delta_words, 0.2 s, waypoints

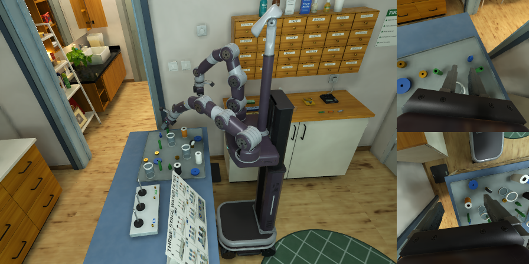R -34 810 1478, 0 100 0, 3 0 -100, 94. L -305 953 1399, -54 79 30, 48 0 88, 28. Base. Camera 1111, -4 59 81, 100 6 0

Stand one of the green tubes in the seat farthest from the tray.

R up 1 near 2 tipaway 0 L up 1 near 2 tipaway 0 B500489500
